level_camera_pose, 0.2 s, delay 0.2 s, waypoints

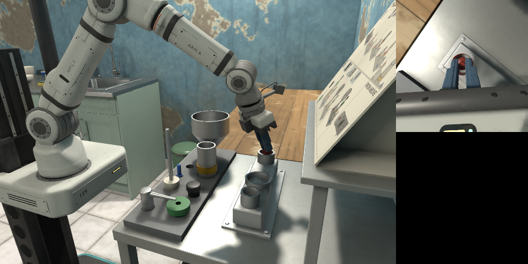R 186 316 709, 36 93 13, 34 0 -94, 10. Camera 417, -1 35 94, 100 4 0
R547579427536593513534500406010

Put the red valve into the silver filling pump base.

R546579427535593512534500406029
